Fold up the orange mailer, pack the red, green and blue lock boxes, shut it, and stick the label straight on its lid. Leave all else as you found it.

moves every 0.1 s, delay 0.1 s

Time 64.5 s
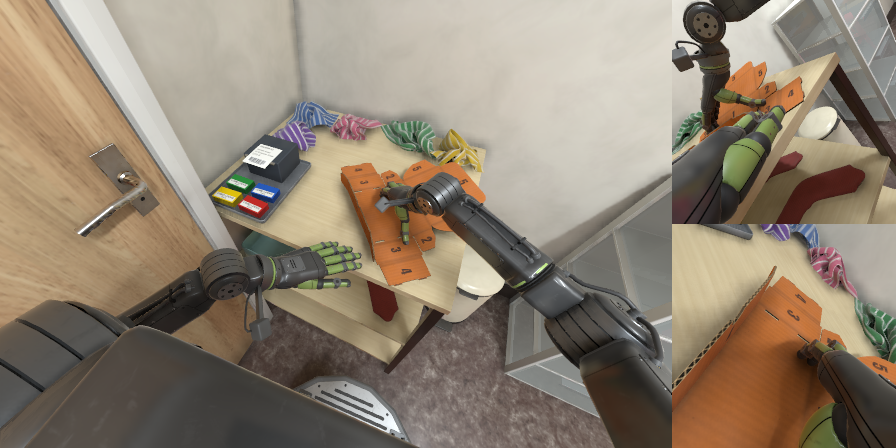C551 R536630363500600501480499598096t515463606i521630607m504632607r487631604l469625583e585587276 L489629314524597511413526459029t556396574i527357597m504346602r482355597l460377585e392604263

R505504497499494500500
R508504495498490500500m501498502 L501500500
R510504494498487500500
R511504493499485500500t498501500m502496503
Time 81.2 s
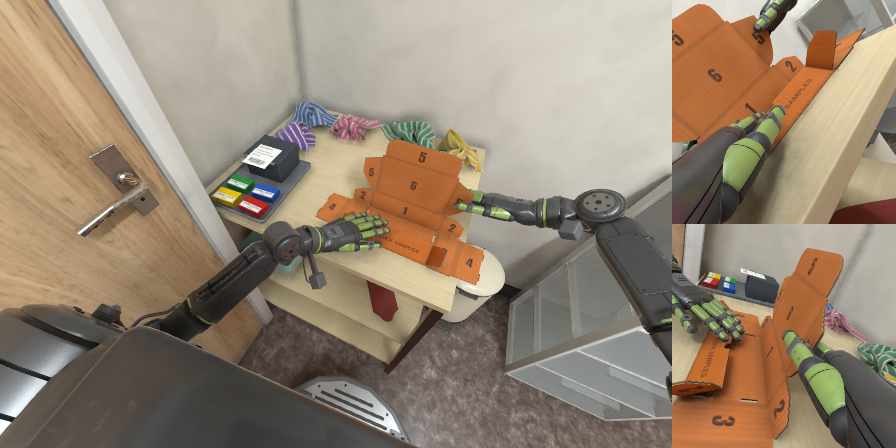C551 R573617342454589496439472574029t556604574i527645595m504650606r482645597l460623585e609585254 L511637341532593518417537458029t556396574i527356597m504348602r482354596l460377586e416617279

R491498483494492506500t499500500e501498500 Lm506517515r500502502l500501501
R489501478491491504500i502500500 Li497508507m506516514r500501501l500499499
R488503474490491501500i502499501 Lr500502502
R489507476493491498500i502499501 Li497508507m506515513r500501500
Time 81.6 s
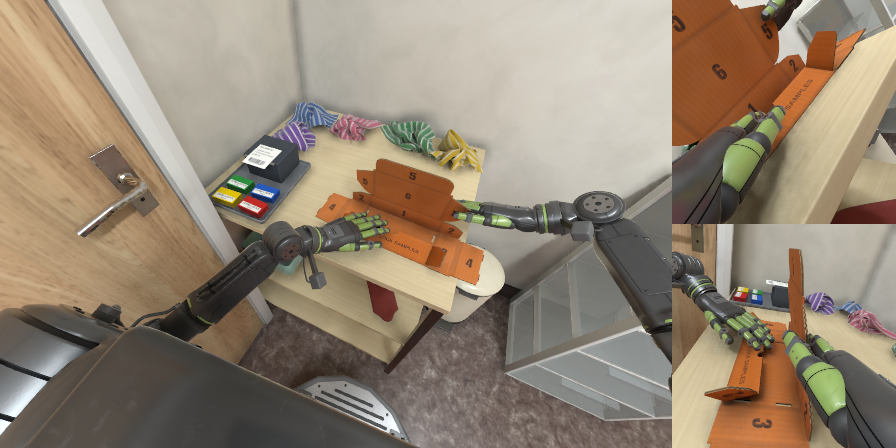C551 R569617332450584480432477570029t556603575i526645594m504650606r482645597l460623585e609585253 L511637341532593518417537458028t556396574i527358597m504348603r482355597l460377585e416617279

R491510481498491494500t499501500i503498502 Li497508508r501502501l500500499
R492512486504494490500i503499502 Li497508508m506514513r501501500l500501500
R492512490507496490500t499501499i504498502m500503496 Lr501502501
R494508494504497494500i503497503m501502496 Lr500501499
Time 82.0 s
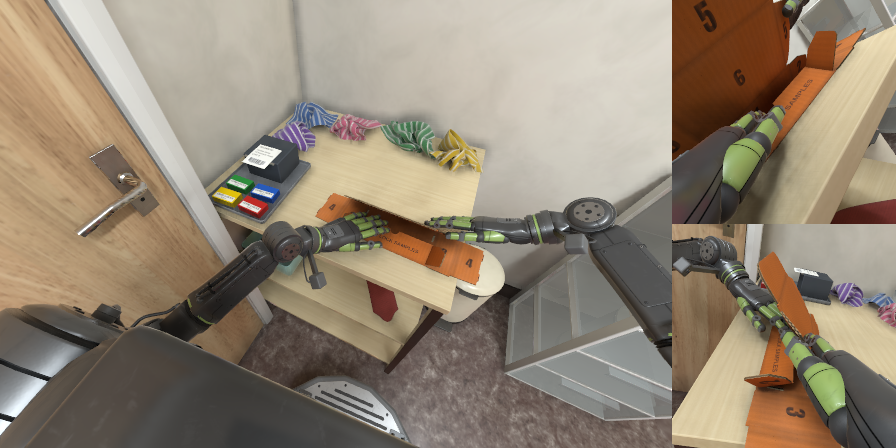C551 R566622326462590480425482563031t557603575i526646594m503652604r482645597l460623585e611585249 L511637341532593518417537458028t556396574i527358598m504348603r482355597l460378585e416617279

Rt498502499i503496505m501502496 Lm506514513r500501499l500499500
Ri504497503m502502497 Lm506513512r500499497
Rt497502499i504497504m502501497 Lr501500497
Ri504496505m503501496 Lr500498495l500500499
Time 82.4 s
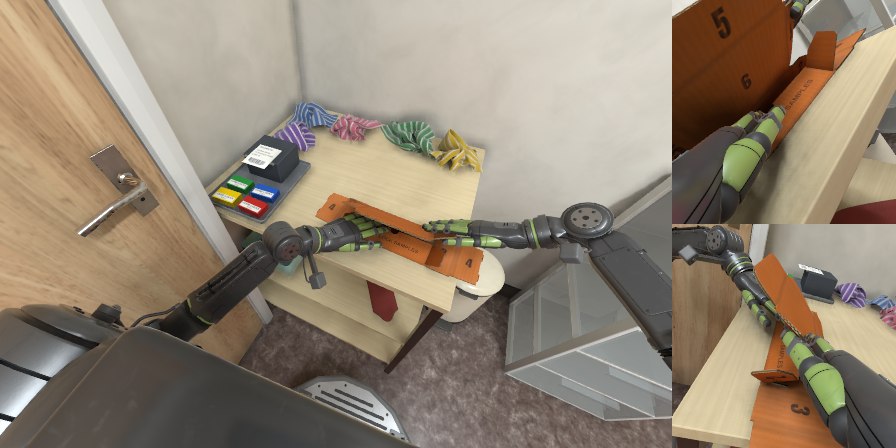C551 R566622325463591481424482563031t557603575i526646593m503653603r482645597l460623585e611586248 L511637341532593518417537458028t556396574i527358597m504347603r482354597l460377585e416617279

Rt499501499 Li497507508m506513512l500500499
Rt497502499i504494507m503499498 Lr500501502l500500499
Ri504493508m501500499 Li497507508r500500502l500500501
Rm499498503 Lr500501503
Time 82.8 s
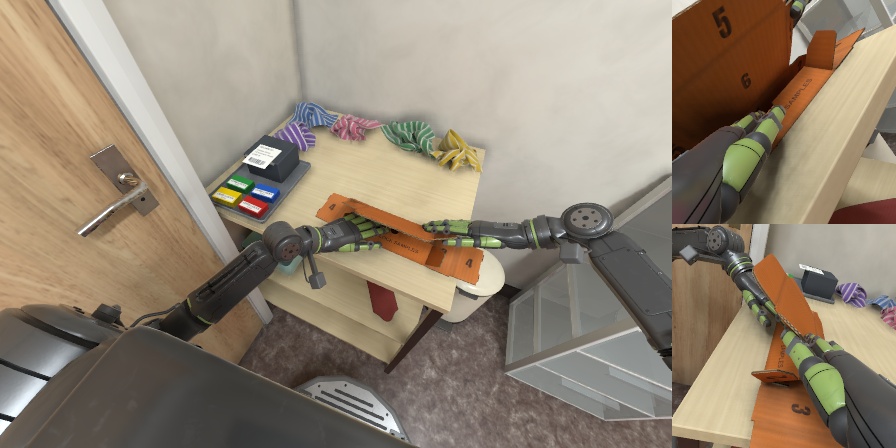C551 R566622325463591481424482563031t557603575i526646594m506653600r482645597l460623585e611586248 L511637341532593517417536458029t556396574i527356596m504346602r482354595l460376584e416617279

R498501501499499498500i505492509m499499503 Li497507508r500501502
Rt497502498m499498504 Lr500502502l500500499
R499500502498499499500i505492509m499500501 Li497506507
R503493507495500504500i504491509m499499501 Li497507508
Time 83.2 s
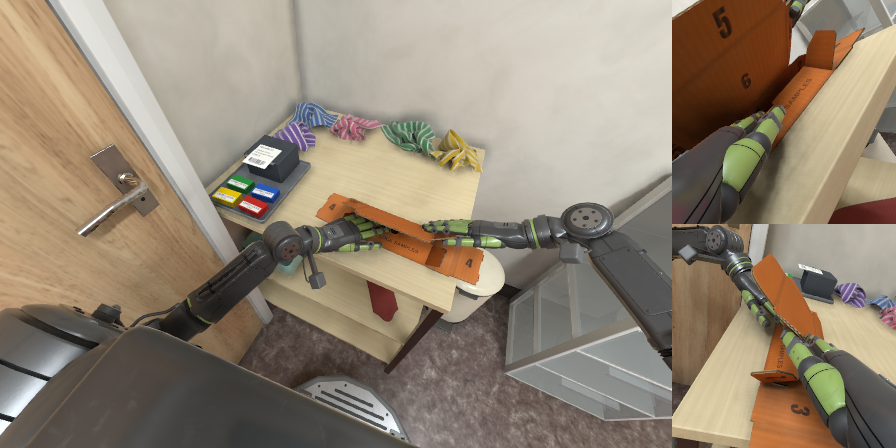C551 R566622326462591481425482563031t557603575i527645595m505653602r482645597l460623585e611586248 L511637341532593517417536458030t556396574i527356596m504346602r482355597l460377585e416617279

R508485514494501509500t496502498m499500500 Ll500500499
R512483519497503508500t496502498i504491509 Li497508508
R514486521502504505500t496502498m500501499
R516491523506506501500t499501499i503494506 L497516496i497507507
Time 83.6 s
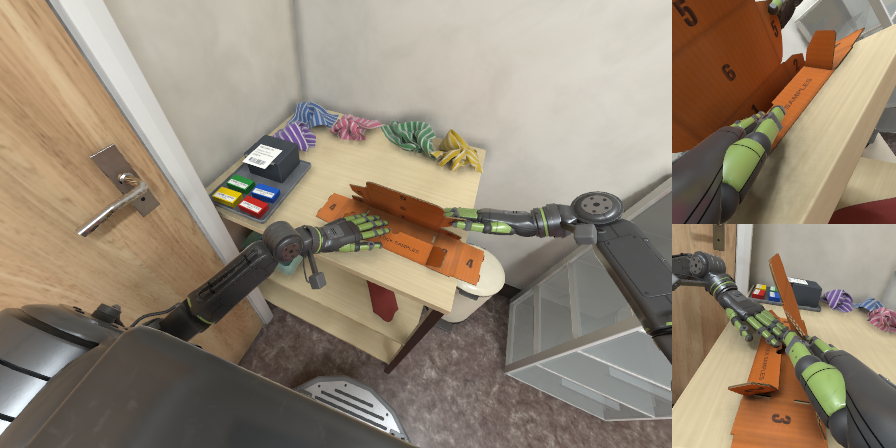C551 R570616333451585480430476567027t554605573i529640601m504653602r482645597l460623585e609584254 L511637341532593518417536458029t556396574i527356597m504347602r482355597l461377586e416617279

R518496524509508498500i501496504 Li497506506m505514513l499500498
R520501524510510494500 Li497507507l499500498
R522504520510511492500t501499501i500498502e506497495 Li497508507l499500498
R529506511507510494500i498505495e508497492 Ll499499497
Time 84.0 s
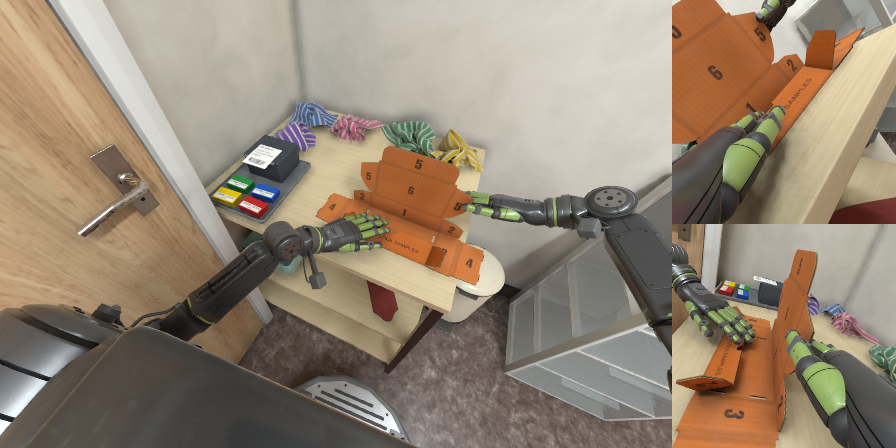C551 R579616343456590498438471573024t554605573i530636605m504653602r482645597l460623585e610583254 L511637341532593518417536458029t556396574i527356596m504347602r482355597l460377586e416617279

R534507500503508497500t502499501i497507493e508498488 Ll499498496
R534506488502508498500i497507493 Ll499498495
R528503481502508498500 Li498506507l499497494
R516501486 Ll499497494
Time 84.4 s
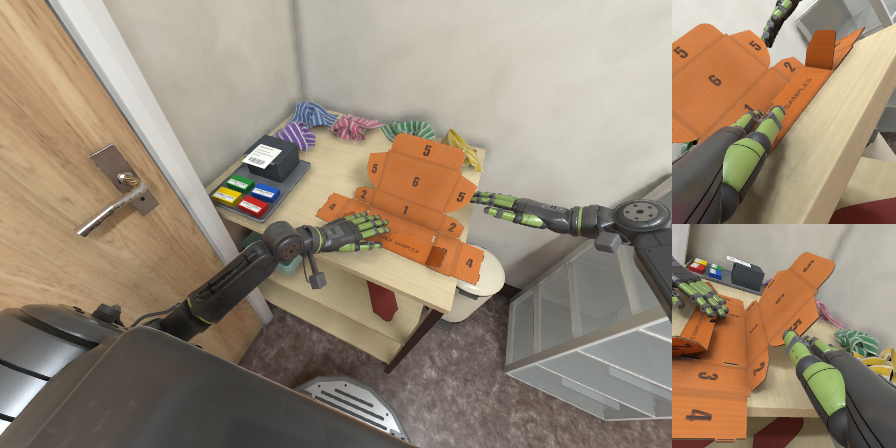C551 R593618339460591507446470579029t556604574i527643597m504653602r482645597l460623585e614583245 L511637341532593518417536458029t556396574i527356596m504347602r482355597l460376584e416617279

Ll499497494
Li497509509m506514514l499497493
Ll499497493
Ll499497493
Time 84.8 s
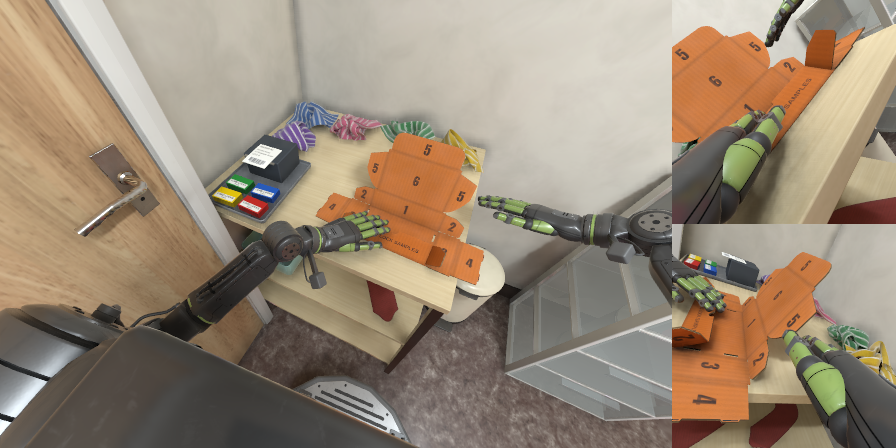C551 R595618338460591508447470579029t556604574i527644597m504653602r482645597l460623585e615583244 L511637341532593517417536458030t556396574i527356596m504346601r482355597l459374581e416617279

Li497509510l499497493
R500500501 Ll499497493
Ll501501502
R500500501 Li498509509l501503505
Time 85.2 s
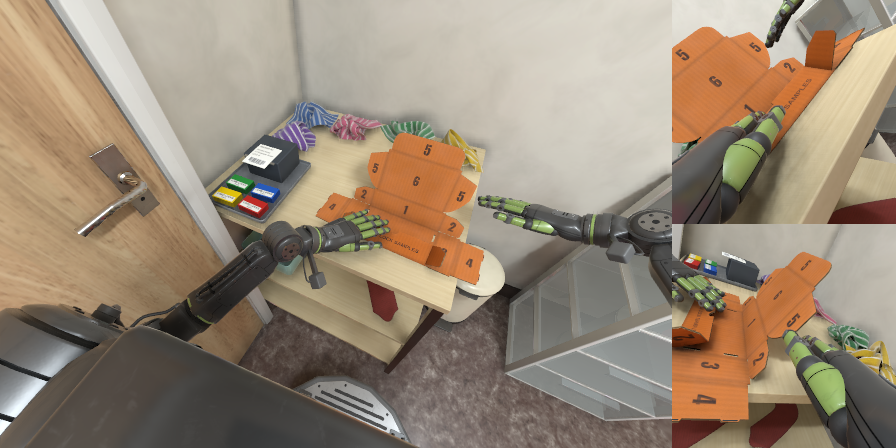C551 R595619338460591508447470579029t556604574i527644597m504653602r482645597l460623585e615583244 L511637341532593517417536458030t556396574i527356597m504346601r482355597l459372578e416617279

hold
hold
Ll500501501
Rt512490506i498494506m500490509r500497503
Rt522464523i493483517m499448524r501476517l501490509 Ll500501501
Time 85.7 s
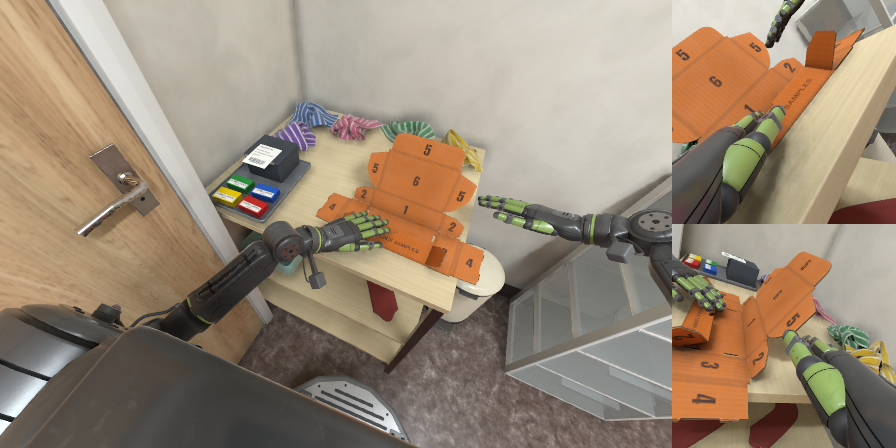C551 R595619338460591508447470579029t556604574i526643597m504653602r482645597l460623585e615583244 L511637341532593517417536458030t556396574i527356597m504346601r482355597l460375583e416617279

Rt511435539i491475520m500406504r504425518l506455519 Ll500502502
Rt475415543i492469519m502409463r507403481l515424498
Rt445420527m503448454r506429453l516433468
Rt451452511r503472457l504464458
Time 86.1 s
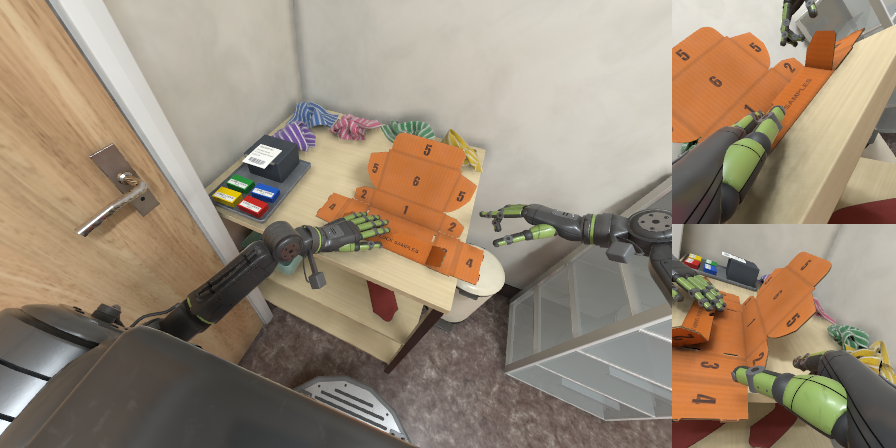C551 R595619338460591508447470579037t559527621i516609622m505549594r488551601l473558596e615583244 L511637341532593517417536458030t556396574i527356597m504346601r482355597l460377585e416617279

Rt472473498i499500500m500497493r501496482l506492477 Li497509509m506515514
Rt492489497m500499494r501499493l504500494
Rt493494498r500500495l502500496
Lm506515514
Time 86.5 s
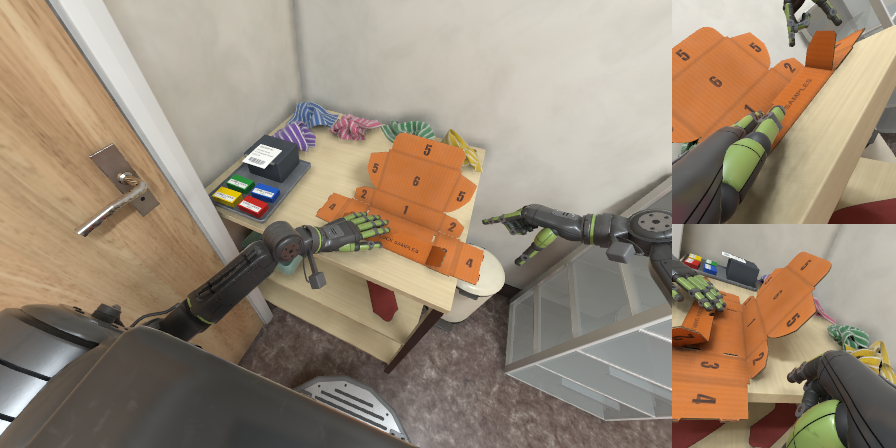C551 R595619338460591508447470579070t520489623i515605624m506543576r490540569l478539563e615583244 L511637341532593517417536458029t556396574i527357597m504346602r482355597l460377585e416617279

Rl501500498
hold
Re498504501
Re494510501
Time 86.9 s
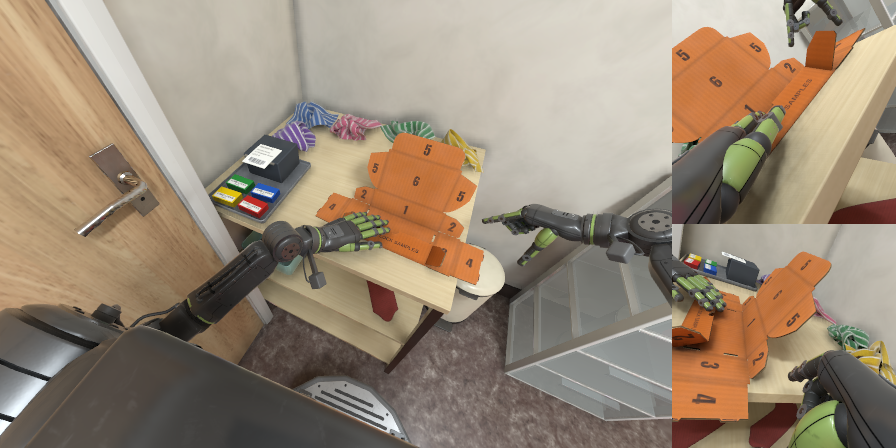C551 R595619338460591508447470579072t515487623i515606624m506543574r490540566l479539560e614583244 L511637341532593517417536458029t556396574i527357597m504347602r482355597l460377585e416617279

Re491513502
Re490514503
Re489514504
Re490511504 Lm506515513
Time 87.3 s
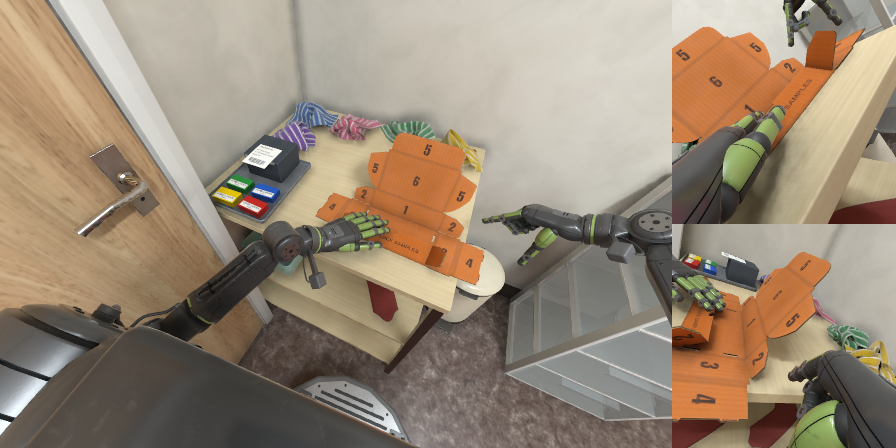C551 R595618338460591508447470579072t515487623i515606624m506543574r490540566l479539560e610589245 L511637341532593517417536458029t556396574i527357597m504347602r482355597l460377585e416617279

hold
hold
Lm506515514
Lm506514513
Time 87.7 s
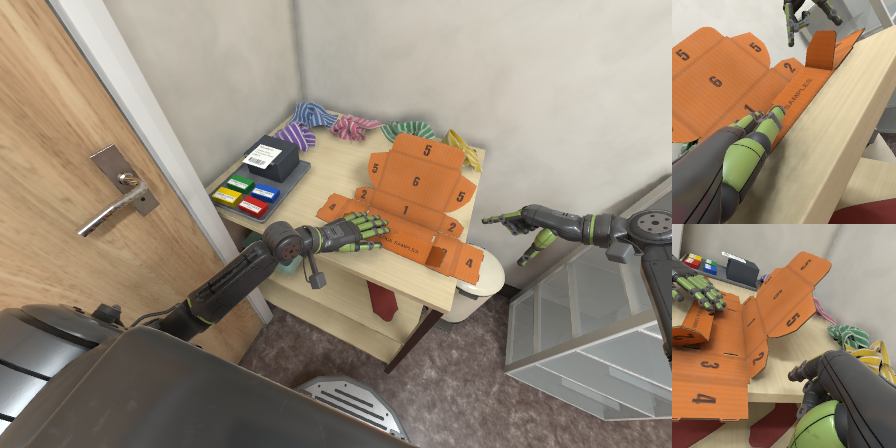C551 R595619338460591508447470579072t515487623i515606624m506543574r490540566l479539560e609591246 L511637341532593517417536458029t556396574i527356597m504347602r482355597l460377585e416617279

hold
R500498501499501501500t500508502i500493502 Lm506515514
R501494504497504503500t500512502i500489502
R503489507495508505500t500512501i500488501
R504486510493511507500t500511500i500489500
R504485511492512508500t500509499i500490499
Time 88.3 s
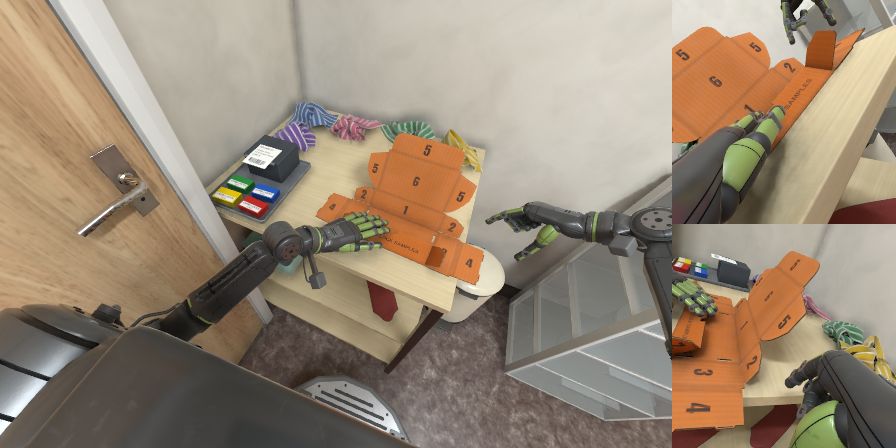C551 R596616340456589506456472585053t515500625i515593626m506543574r490540566l479539560e609589247 L511637341532593517417536458029t556396574i527356597m504347602r482355597l460377585e416617279

R503487511492513509500t500510500i500489500
R502490511492513509500t500502500i500498500 Lm507514514
R502492510492513509500t500508500i500493500m500500499r500500499l500500499
R501494509491513509500t500503500i500497500m500501500r501500500
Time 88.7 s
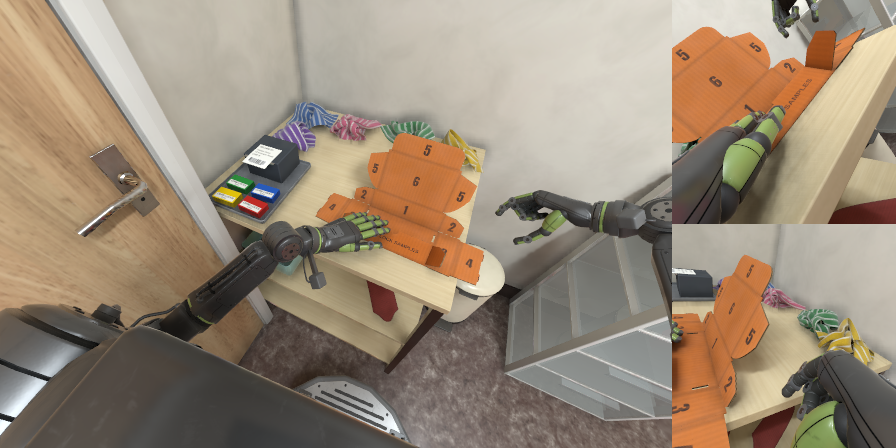C551 R597610344445583505477478595039t515509625i515583626m506543574r490540566l479539560e609588249 L511637341532593517417536458030t556396574i527356597m505346601r482355597l460377585e416617279

R500495509492513508500t500503500 Lm506514514
R499497509493514508500t500502500i500496500 Lm506516514
R499501507495514510500t500510499i501489499m500500498r499501498l500501499
R498504506497514511500t500501500i500501500m500499500r499500500l500500501
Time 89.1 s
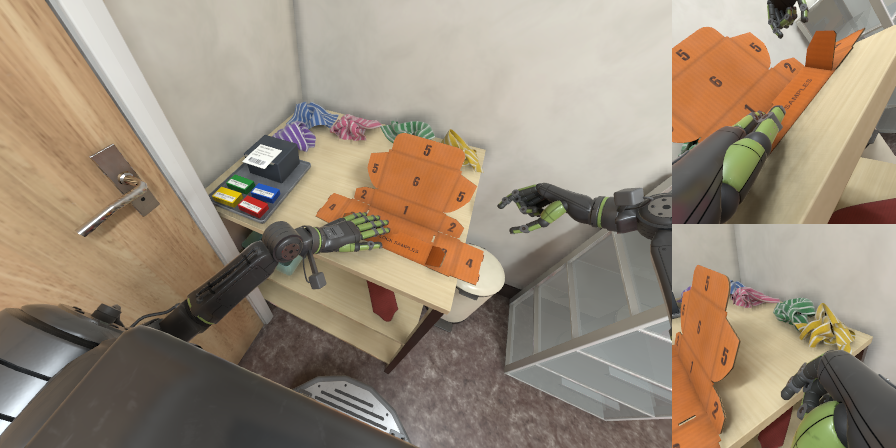C551 R596608348435576509499488599032t515514625i515577625m506544574r491540566l479539559e609589249 L511637341532593517417536458029t556396574i527357597m505346602r482355597l460377585e416617279

R498508505499514511500l500500501
R497511505499513511500m500500501
R495513506499514511500 Lm506515514
R494515507500514511500
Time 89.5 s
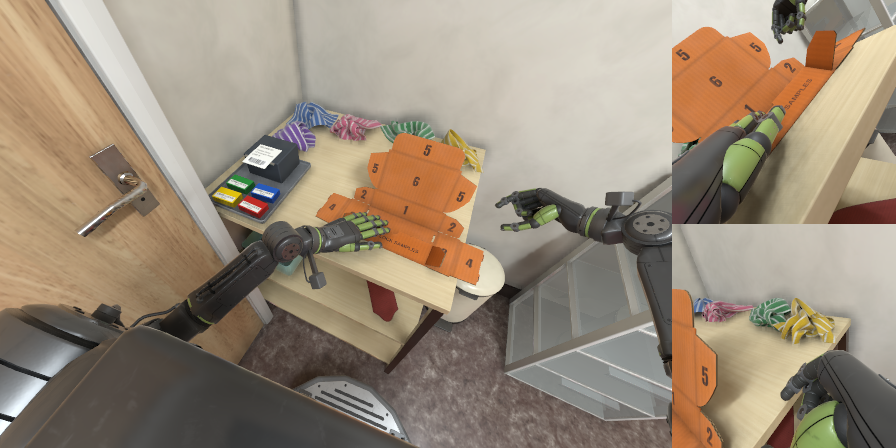C551 R595612351426564522521492597032t515514625i515579625m506543574r490540566l479539560e607595244 L511637341532593517417536457029t556396574i527356597m505347602r482355597l460377585e416617279

R492516507500514511500
R489516507500514511500 Lm506514514
R485516509500513510500
R479515511500510508500
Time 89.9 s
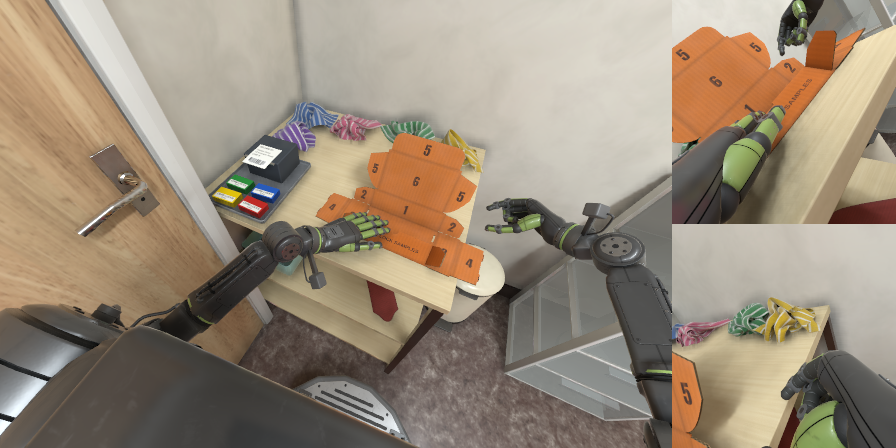C551 R591618354423551538543497590032t515514625i515579625m506544574r490540566l479539560e602602240 L511637341532593517417536458029t556396574i527357597m505346601r482355597l460377585e416617279

R471512514500506504500 Lm505514514
R469507512500502501500 Lm505515514
R476500500
R486494488t500501500i500499500
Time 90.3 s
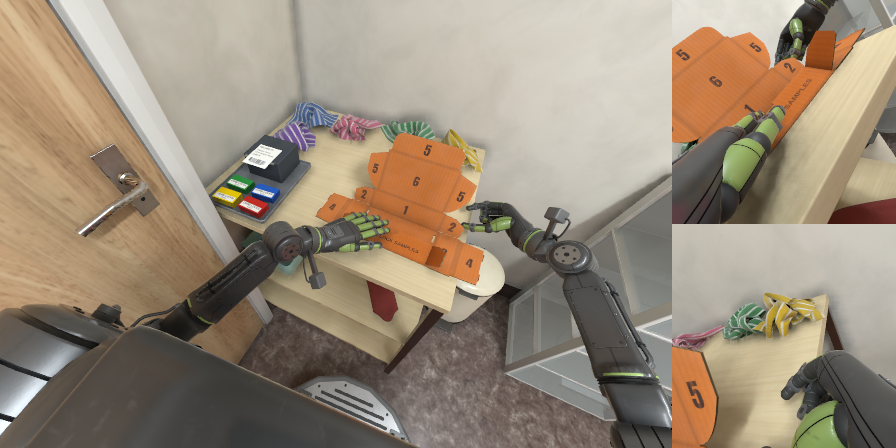C551 R579622359423546544549500587032t515514625i515579625m506544574r490540566l479539560e597606241 L511637341532593517417536458030t556396574i527357597m505346601r482355597l460377585e416617279

R487492483e508500482 Lm505515514
R484492484t500503500
R481493488t500507499i500494499m500500499r500500499l500500499
R479494494t501511498i501488498m500500497r500500497l501500497
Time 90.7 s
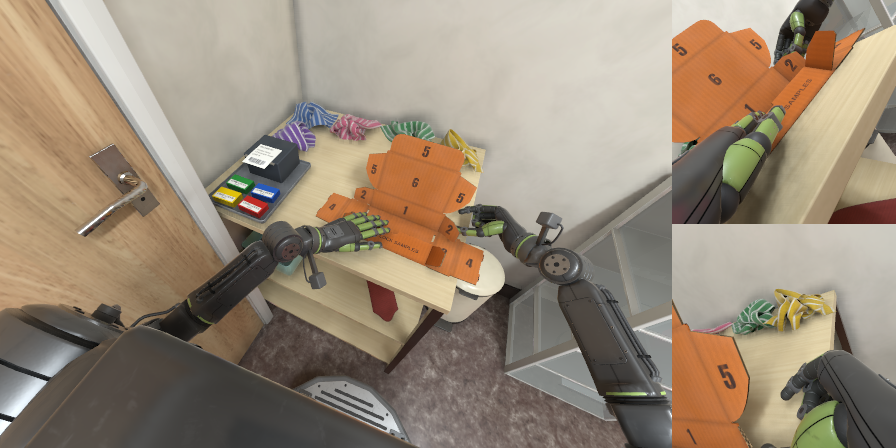C551 R573619353423547544549500587027t514519624i515578625m506544574r490540566l479539560e599606234 L511637341532593517417536458029t556396574i527357597m504346602r482355597l460377585e416617279

R479496501t502516497i501482497
R481498505i501487498m500500497r500500497l501501497
R485499506t501493502i499506502m501500500r500500499l501500500
R488500506t500487503i499510503m500500502r500500502l500500502
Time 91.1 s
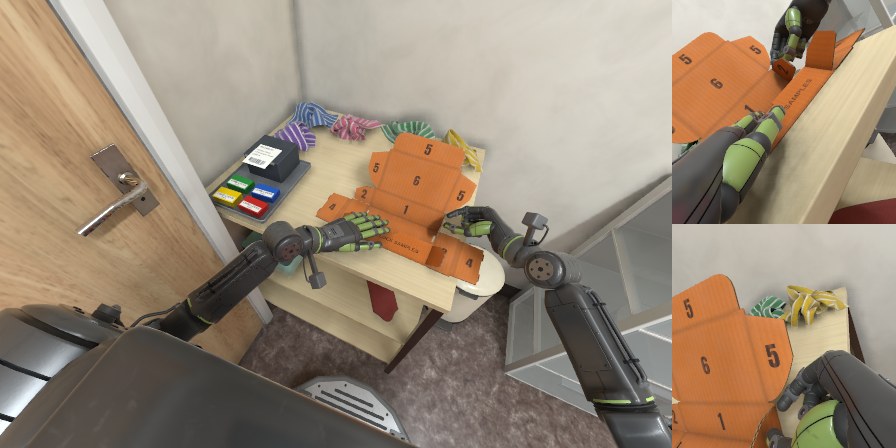C551 R566617353423547544550499587004t515533622i516562623m506543570r490540563l479540556e596608235 L511637341532593517417536457029t556396574i526357597m504347602r482355597l460377585e416617279

R487501507t500485503i499511503m500499503r500501503l500500502 Li498509509
R486502508t500499501i500501501m500500503l500500502 Lm508515513
R485503509t501510499i501491499m500501500r500501500 Li501509509m509515513
R484503509t502517497i503483497m500500497r500500497l500500498 Lm510514513
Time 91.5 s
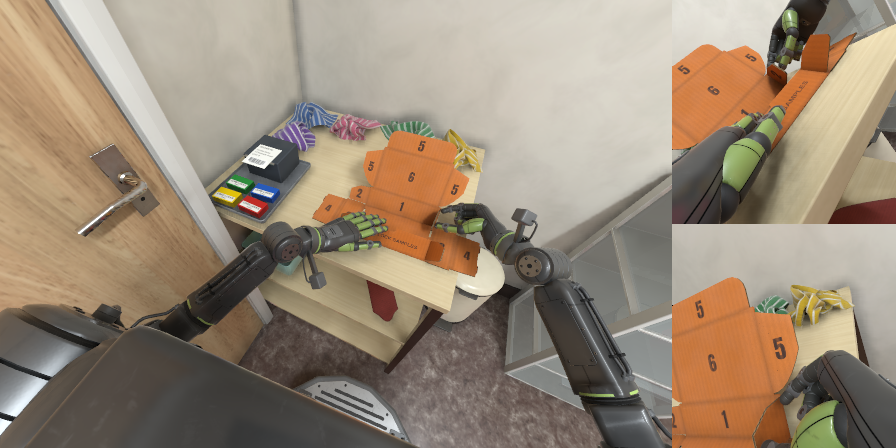C551 R563617355424547545550499586022t515522625i514574626m506543573r490541565l479539559e594610238 L510637342532593518418537456029t556396574i523357597m501348602r482355597l460377585e416617279

R485504507t502521494i504476494 Li502509509m511515513
R487506505t502516495i504477494m500500497r500500497
R488506504t501509497i503484495m500500497r500500497l501501498 Li503508509m512515513
R489506503i501493498m500500497l501501498 Li504508508
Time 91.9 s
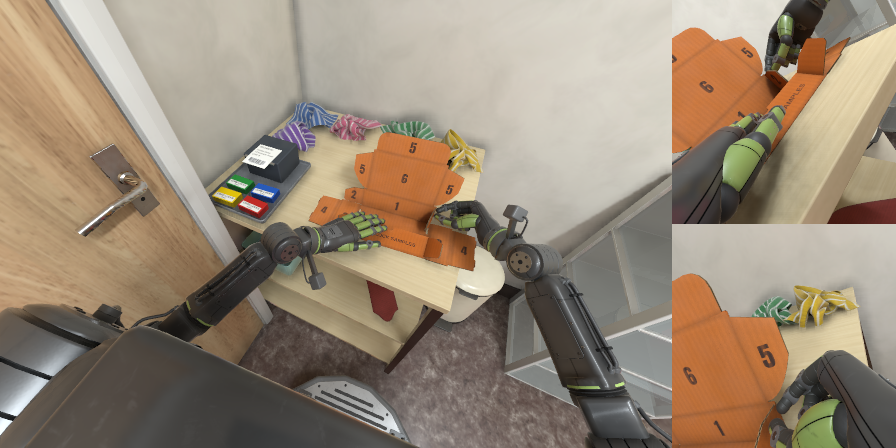C551 R561617357424547545551499586000t516543620i517556621m506543569r490541562l479540556e592610240 L510637342532593519418537456028t556396574i523357598m501349604r482355597l460377585e416617279

R489506503m500500497r500500497l501501498 Li504508508m513514512
Rm500500497l500500498 Li504508508m514514512
R491505502m500500497r500501497l500500498
Rm500501498l500500498 Li504508508m514514512
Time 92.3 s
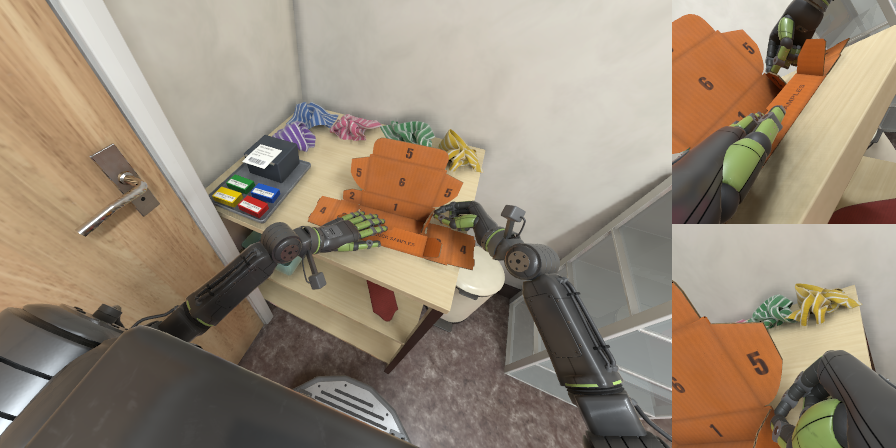C551 R560618357424546545550499586000t516543620i517555621m507543565r490541559l479540554e592610240 L510637342532593518418537455028t556396574i526357598m503349604r482355597l460377585e416617279

Rm500501498l500501498 Lm513514512
Rr499501499 Li504508507m513513512
Rm500501499 Lm513513512
Rr500501499 Lm513512512
Rr500501499 Li503508508m512512511
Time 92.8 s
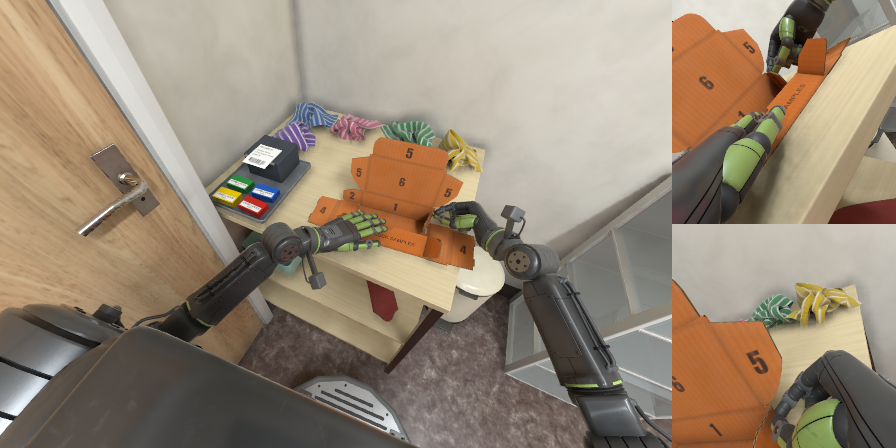C551 R560618357424546545550499587000t516543620i517555621m507545563r490542557l478541551e592610240 L510637342532593518419537455029t556396574i527357597m505347602r482355597l460377585e416618278

Li503507508m511512511
R495502502t500498500i500499500m500500501r500500501
R502501501t499487503i499510503m500499505r500499504l501498502 Lm509512512
R505500501499498500500t499475504i498521504m500499509r500497505l501498506 Lm509513512
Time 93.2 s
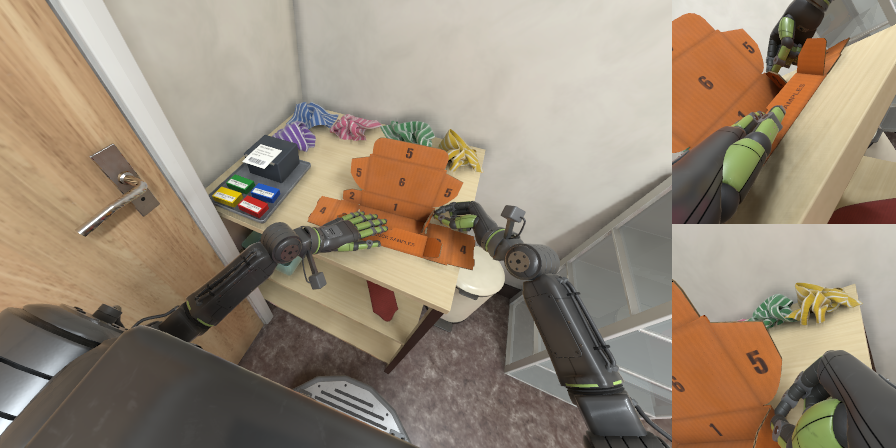C551 R561618357423546544550499587000t516542620i517555621m507545563r490542557l478541551e593610240 L510637342532593518418537455030t556396574i527356597m507345601r482355597l460377585e416617278

R505500501t499474504i498523503m499499509r500499505l500499505 Lm508513512
R505500502500498500500t500478502l500499503 Lm508513513
R505500502500497500500t500485500i500506500m500500503r500500502l500500502 Lm507515514
R505500503500497500500r500500502
